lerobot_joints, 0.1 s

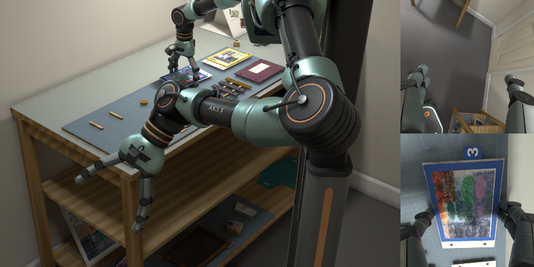R joints -1 46 44 57 -59 9, 293 -649 26, 1 -1 -100, 70 -72 1, 106, tips 0 -64 146, 12 59 147, -12 59 147. L joints -40 70 138 7 -70 -143, 379 409 282, 55 31 -77, 80 -44 40, 126, tips 0 75 145, 12 -74 147, -12 -74 147. Torso joints 930. Base. Camera 186 1311 1008, 2 -85 -53, -100 -3 1
{"right_j1.pos": -1.0, "right_j2.pos": 46.1, "right_j3.pos": 43.9, "right_j4.pos": 56.9, "right_j5.pos": -58.7, "right_j6.pos": 8.6, "right_grip.pos": 84, "right_thumb_x.pos": 0.0, "right_thumb_y.pos": -64.3, "right_thumb_z.pos": 145.8, "right_index_x.pos": 11.5, "right_index_y.pos": 59.3, "right_index_z.pos": 146.5, "right_middle_x.pos": -11.5, "right_middle_y.pos": 59.2, "right_middle_z.pos": 146.5, "left_j1.pos": -40.0, "left_j2.pos": 70.3, "left_j3.pos": 138.2, "left_j4.pos": 7.2, "left_j5.pos": -70.2, "left_j6.pos": -143.4, "left_grip.pos": 100, "left_thumb_x.pos": 0.0, "left_thumb_y.pos": 75.1, "left_thumb_z.pos": 145.4, "left_index_x.pos": 11.5, "left_index_y.pos": -74.1, "left_index_z.pos": 146.5, "left_middle_x.pos": -11.5, "left_middle_y.pos": -74.1, "left_middle_z.pos": 146.5, "t1.pos": 930.3, "forward.pos": 0.0, "left.pos": 0.0, "turn_left.pos": 0.0}

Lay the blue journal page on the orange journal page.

{"right_j1.pos": -7.4, "right_j2.pos": 49.4, "right_j3.pos": 53.6, "right_j4.pos": 59.1, "right_j5.pos": -60.1, "right_j6.pos": 10.9, "right_grip.pos": 73, "right_thumb_x.pos": 0.0, "right_thumb_y.pos": -54.0, "right_thumb_z.pos": 147.4, "right_index_x.pos": 11.5, "right_index_y.pos": 52.0, "right_index_z.pos": 147.3, "right_middle_x.pos": -11.5, "right_middle_y.pos": 51.9, "right_middle_z.pos": 147.3, "left_j1.pos": -40.2, "left_j2.pos": 70.7, "left_j3.pos": 138.3, "left_j4.pos": 7.1, "left_j5.pos": -70.1, "left_j6.pos": -142.9, "left_grip.pos": 100, "left_thumb_x.pos": 0.0, "left_thumb_y.pos": 75.2, "left_thumb_z.pos": 145.4, "left_index_x.pos": 11.5, "left_index_y.pos": -74.1, "left_index_z.pos": 146.5, "left_middle_x.pos": -11.5, "left_middle_y.pos": -74.1, "left_middle_z.pos": 146.5, "t1.pos": 930.4, "forward.pos": 0.0, "left.pos": 0.0, "turn_left.pos": 0.0}
